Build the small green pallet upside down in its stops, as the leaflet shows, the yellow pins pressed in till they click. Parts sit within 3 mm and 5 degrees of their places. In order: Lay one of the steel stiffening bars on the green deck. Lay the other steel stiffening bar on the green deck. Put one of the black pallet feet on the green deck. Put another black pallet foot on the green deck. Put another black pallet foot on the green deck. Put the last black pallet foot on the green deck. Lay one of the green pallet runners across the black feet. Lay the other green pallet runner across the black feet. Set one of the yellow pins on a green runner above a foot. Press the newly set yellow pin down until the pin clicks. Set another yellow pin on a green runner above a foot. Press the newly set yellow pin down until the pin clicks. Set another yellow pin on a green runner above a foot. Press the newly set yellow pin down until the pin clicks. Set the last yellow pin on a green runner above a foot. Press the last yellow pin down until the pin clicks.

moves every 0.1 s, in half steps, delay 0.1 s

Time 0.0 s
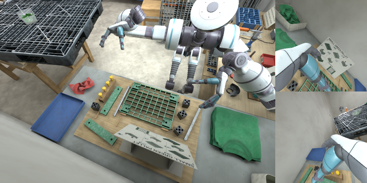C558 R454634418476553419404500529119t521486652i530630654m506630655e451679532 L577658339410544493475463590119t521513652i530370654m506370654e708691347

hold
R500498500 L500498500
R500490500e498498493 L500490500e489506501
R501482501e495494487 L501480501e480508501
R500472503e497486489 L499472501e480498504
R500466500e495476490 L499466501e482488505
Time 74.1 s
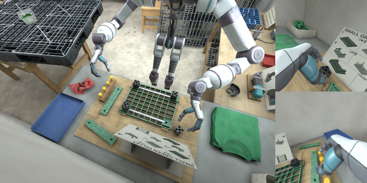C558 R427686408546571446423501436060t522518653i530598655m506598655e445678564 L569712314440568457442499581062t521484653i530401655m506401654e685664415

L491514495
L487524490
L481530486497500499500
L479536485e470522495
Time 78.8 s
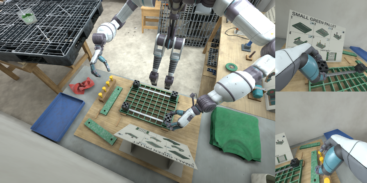C558 R427686408546571446423501436060t522518653i530598655m506598655e445678564 L543712322431567526536501593041t521474653i530414654m505413654e675617378

hold
L501500502502500499500
hold
hold
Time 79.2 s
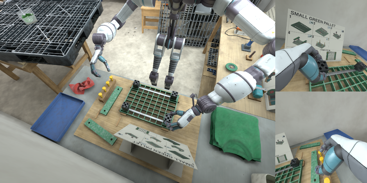C558 R427686408546571446423501436060t522518653i530598655m506598655e445678564 L543712322431567527537501593041t521474653i530414654m505413654e675616378

L500506500503500501500
L499508498
L499510498503502501500
L500510500503502501500
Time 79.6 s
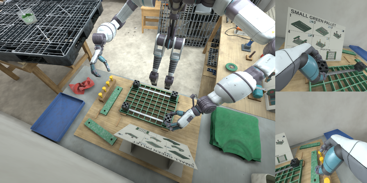C558 R427686408546571446423501436060t522518653i530598655m506598655e445678564 L543713322431567528537500593041t521474653i530414654m505413654e673615377

L500508500501500502500
L500512500
L502512499
L500510500
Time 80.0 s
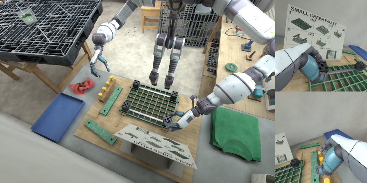C558 R427686408546571446423501436060t522518653i530598655m506598655e445678564 L543715322431566529538499593041t521474653i530414654m505413654e671615375

L501512502
L500512500
L500512500
L500514500t499483497m501505499
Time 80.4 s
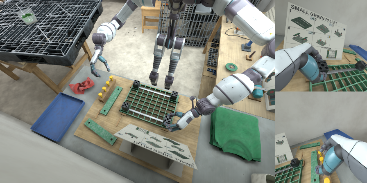C558 R427685408546571446423501436060t522518653i530598655m506598655e445678564 L543717322430566529538499593040t523474653i530413654m505413654e671616375

L501514502
hold
hold
hold
